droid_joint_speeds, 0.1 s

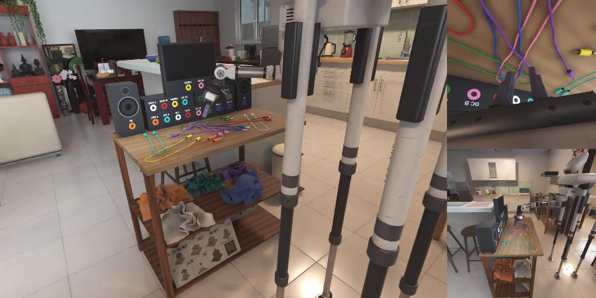R joints 57 79 -90 110 76 -70 8, 774 47 878, 30 28 -91, -70 71 -1, 26. Torso joints 654. Base. Camera -313 671 1209, 77 -51 -39, -57 -82 -5

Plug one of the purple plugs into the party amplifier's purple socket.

[-0.25, -0.10, -0.03, -0.37, 0.19, 0.35, -0.80, 0.76, -0.005, 0.000, 0.000, 0.00]
